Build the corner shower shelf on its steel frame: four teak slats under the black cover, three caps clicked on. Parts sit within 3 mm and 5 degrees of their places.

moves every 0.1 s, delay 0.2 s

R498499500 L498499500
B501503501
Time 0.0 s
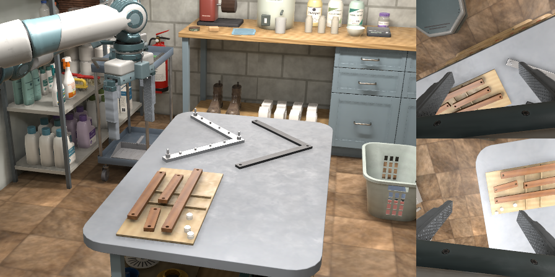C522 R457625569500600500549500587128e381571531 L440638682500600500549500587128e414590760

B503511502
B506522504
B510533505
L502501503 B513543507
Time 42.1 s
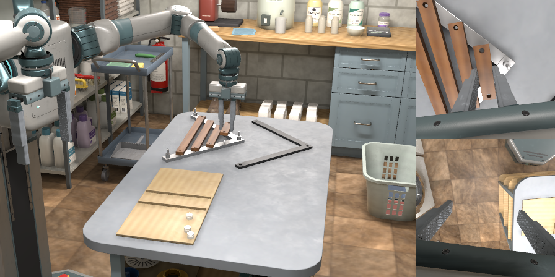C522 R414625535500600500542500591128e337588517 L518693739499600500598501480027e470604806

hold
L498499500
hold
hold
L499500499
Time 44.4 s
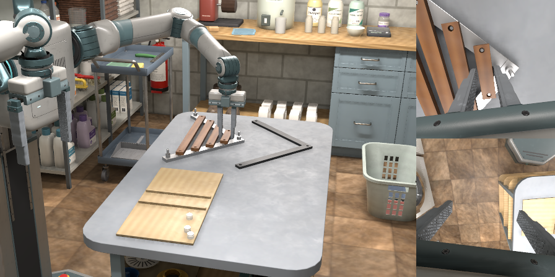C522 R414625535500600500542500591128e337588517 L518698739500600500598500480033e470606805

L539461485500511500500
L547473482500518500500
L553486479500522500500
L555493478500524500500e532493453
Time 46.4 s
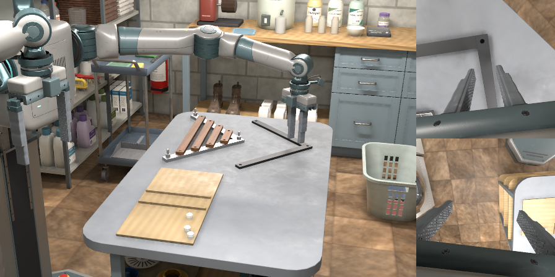C522 R414625535500600500542500591128e336588517 L579692717500600500556500417042e499611746

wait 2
L499499501
L498500500
L493504496
L488510493
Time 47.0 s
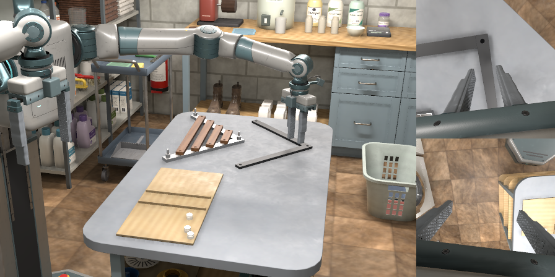C522 R414625534500600500542500591128e336588517 L579693717500600500556500417042e499611746

L488518494
L491523496
L495522498
L498517499
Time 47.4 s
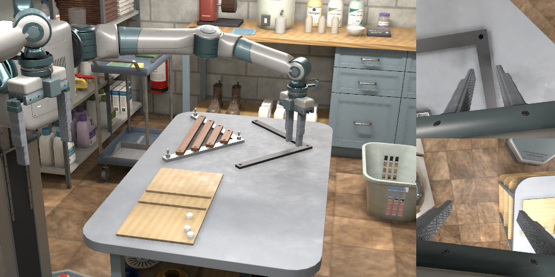C522 R414625534500600500542500591128e337588517 L576696715500600500556500417042e499612748

L498510500
hold
hold
hold
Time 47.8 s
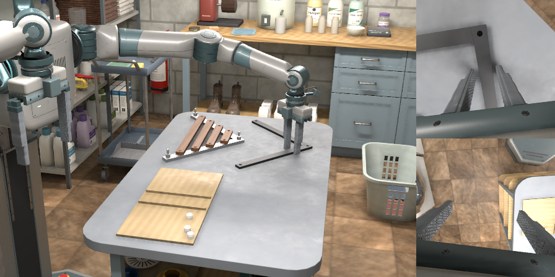C522 R414625534500600500542500591128e337588517 L576702715500600500556500417042e499616748

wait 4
L498499500
hold
hold
L499498500
hold
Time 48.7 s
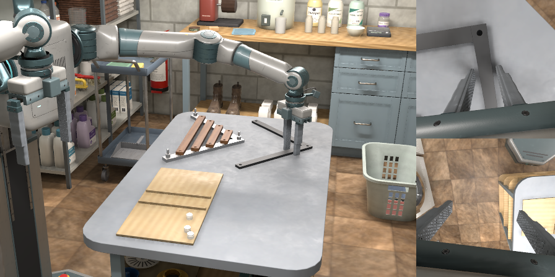C522 R414625534500600500542500591128e337588517 L575703714500600500556500417042e498616748

hold
hold
L498499501500500500460
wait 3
L499494501
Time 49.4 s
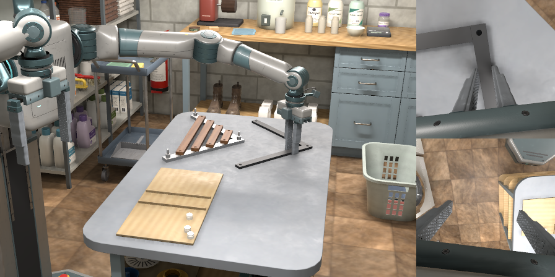C522 R414625534500600500542500591128e337588517 L575702714500600500556500417026e498616748

L499485501e501491496
L499473500
L498461500
L498457501
L498459501
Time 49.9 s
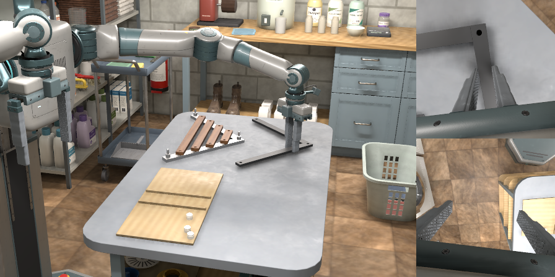C522 R414625535500600500542500591128e337588517 L576699714501600500556499417026e498613749

L498466501
L499474501
L498483501
hold
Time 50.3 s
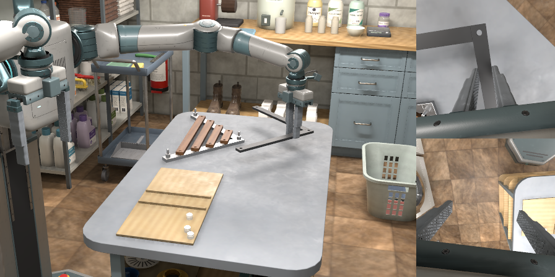C522 R414625535500600500542500591128e337588517 L575686714501600500556499417026e498606751

hold
hold
hold
B500497502
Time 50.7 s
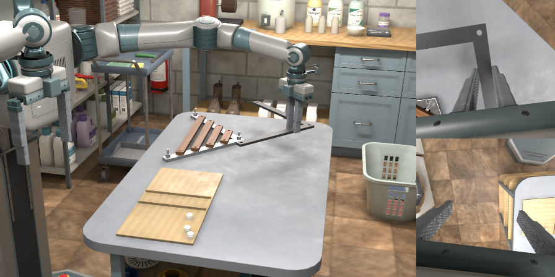C522 R414625535500600500542500591128e337588517 L575682714500600500556500417026e498605751

B499487508
B498472516
L497497498501500500500 B497458524
B497447529
B497440533
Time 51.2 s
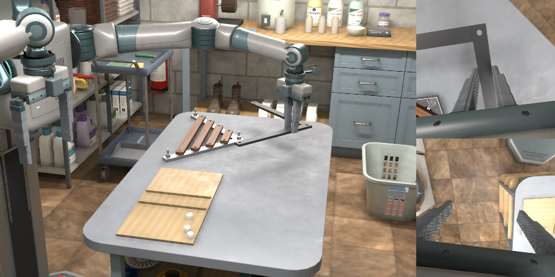C522 R416625533500600500540501592128e338588512 L573683716500600499558499418026e494605750

B497437535
B498439535
B498444532
B498453527
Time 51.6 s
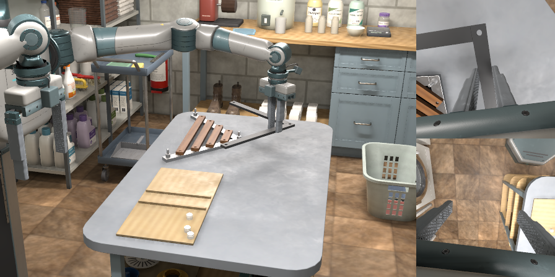C522 R418625514500600500530500595128e345588485 L555682713500600500566500425026e472605738

B498465521
B499480512
hold
hold
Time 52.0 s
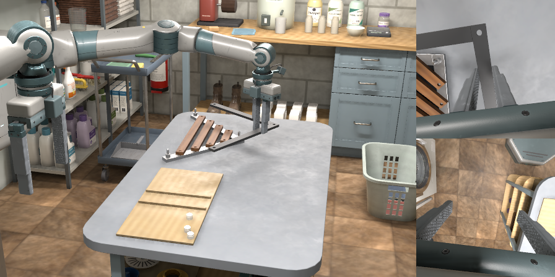C522 R423626503500600501523499597128e351588471 L545682711500600501571500430026e461605732

hold
hold
hold
hold
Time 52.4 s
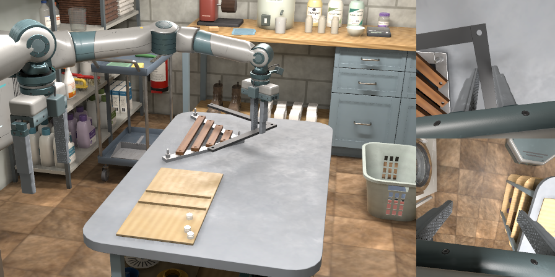C522 R424625504500600500522500597128e351588471 L545683713500600500572500430026e462605732

hold
hold
hold
L488499506500503500500
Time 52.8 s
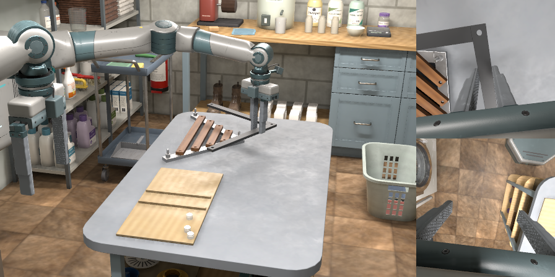C522 R423625503500600500523500597128e350588471 L545682711500600500571500430026e462605732

L475498512500505500500
L459498520500509500500
L448499526500511501500
L443501529499513501500e463494559
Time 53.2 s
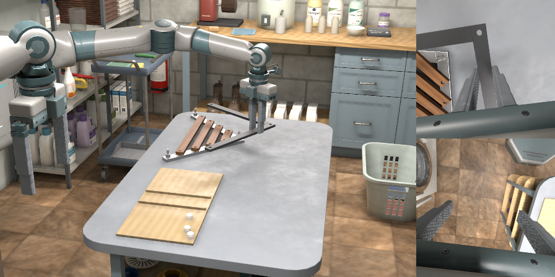C522 R423625503500600500523500597128e350588471 L542682713501600500570500428026e460604736

L442504529499512501500
L449511525500509502500
L459516519500505502500
L475519511
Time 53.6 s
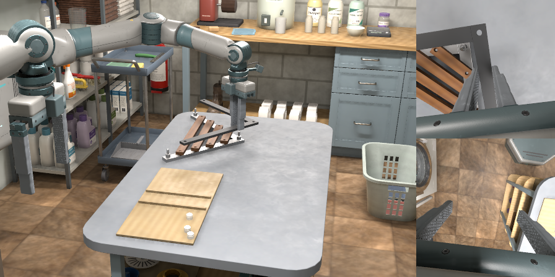C522 R423625504500600500523500597128e350588471 L525683722501600500559499420026e447602757

L487518506500501501500
L495512502
hold
hold
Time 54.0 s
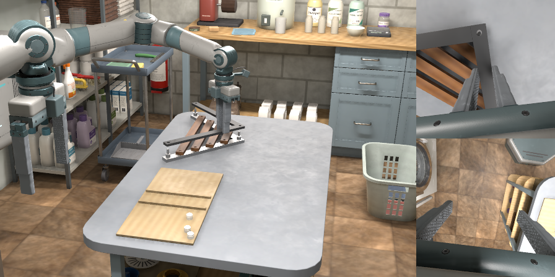C522 R423625504500600500523500597128e350588471 L515689726500600500556500417026e440604765

hold
L499498500
hold
hold
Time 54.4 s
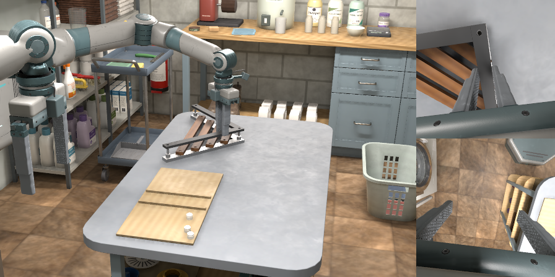C522 R423625504500600500523500597128e350588471 L514691726500600500556500417026e440605765

hold
L499498499
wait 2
L499499500
L498500501501500500500
L498502501
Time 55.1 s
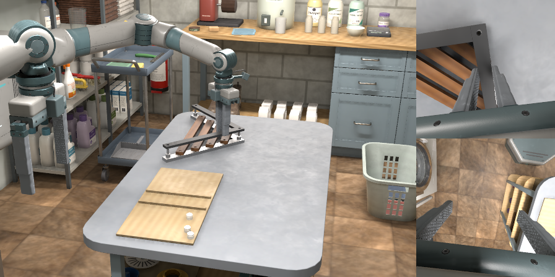C522 R423625503500600500523500597128e350588471 L514691726500600500556500417026e440605765

L498504501
L498505500
L499505500
L499505500
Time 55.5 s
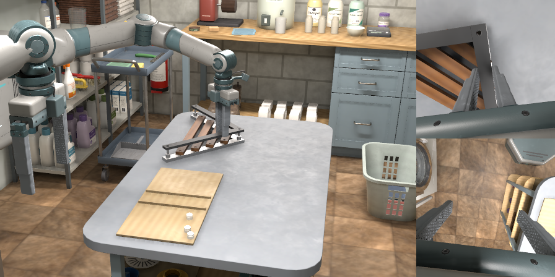C522 R423625503500600500523500597128e350588471 L514692726500600500556500417026e440605765

L499506501
L499506501
L499505500
L499505500
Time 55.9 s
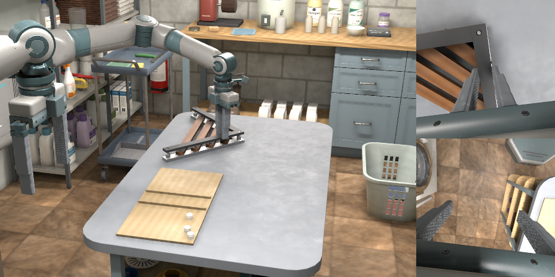C522 R423625503500600500523500597128e350588471 L514694726500600500556500417026e440606765

L499504500
hold
L499500500
hold
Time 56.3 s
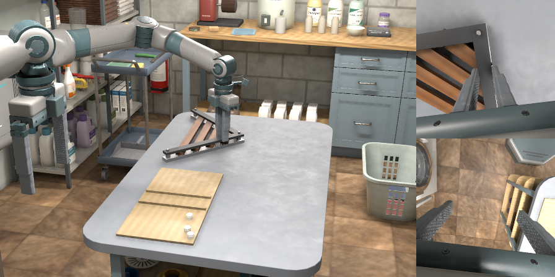C522 R423625503500600500523500597128e350588471 L514696726500600500556500417026e441608765

hold
hold
L498500500500500500511
hold
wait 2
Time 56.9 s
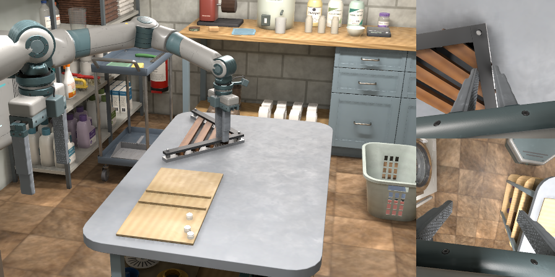C522 R423625503500600500523500597128e350588471 L514696726500600500556500417037e441608765

L499497500
L499485500e500492499
L499472496e501487498
L496462481500499500500e503483495
L493462463500497500500e509483488
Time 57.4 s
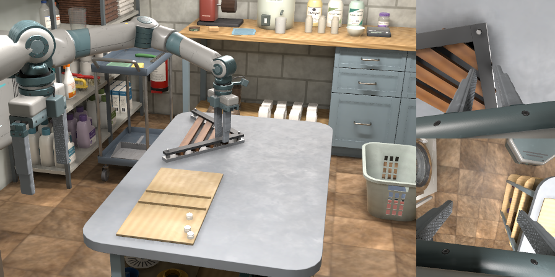C522 R423625503500600500523500597128e350588471 L514696726500600500556500417037e441607765

L490471445500494500500e515487481
L489482436500492500500e520488474
L488492431500490500500
L488497430500489500500
